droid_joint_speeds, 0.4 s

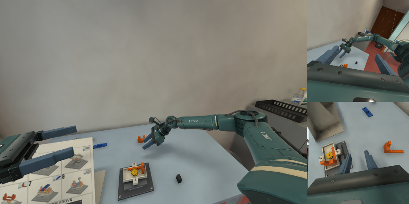R joints 83 61 -102 93 -55 36 -56, 531 -218 907, 32 65 -69, 90 -44 0, 39. L joints 38 38 -20 121 -70 57 -25, 400 49 1164, 9 -99 -7, -99 -9 12, 110. Torso joints 394. Base. Camera 111 -44 1359, 81 -44 -39, -48 -88 0

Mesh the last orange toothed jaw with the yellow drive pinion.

[-0.09, -0.41, 0.08, -0.73, 0.05, 0.01, 0.09, 0.67, 0.00, 0.00, 0.00, 0.00, 0.00, 0.00, 0.00, 0.00, 0.000, 0.000, 0.000, 0.000]
